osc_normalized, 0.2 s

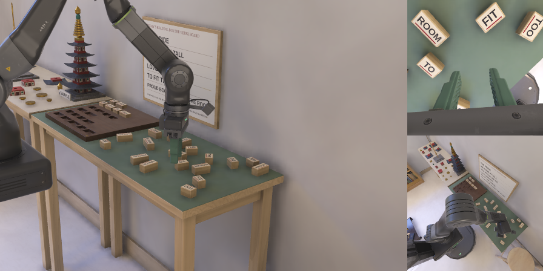R 457 -284 812, 0 1 -100, -74 -67 0, 38. Base. Camera -294 -1294 1324, 60 72 -34, 77 -63 3

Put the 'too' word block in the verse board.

[-0.091, -0.307, -0.020, -0.008, -0.012, -0.421, 0.31, 0.000, 0.000, 0.000]
